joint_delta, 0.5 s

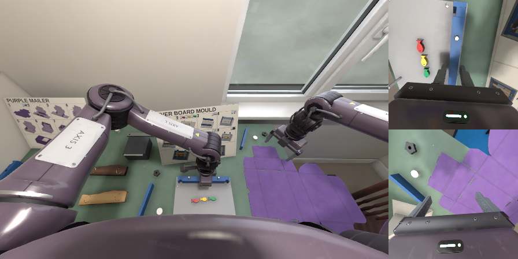R joints 100 72 -116 98 -74 1 -6, 440 -407 132, 0 0 -100, -85 -53 0, 110. L joints 88 0 -117 101 -64 -7 100, 324 -48 58, 0 0 -100, 100 -1 0, 32. Torso joints 746. Base. Head 0 52. Camera 131 -3 690, 61 0 -79, 0 -100 0

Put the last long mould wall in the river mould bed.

R500500500499500500500500 L555523567556441548533500 B500500500
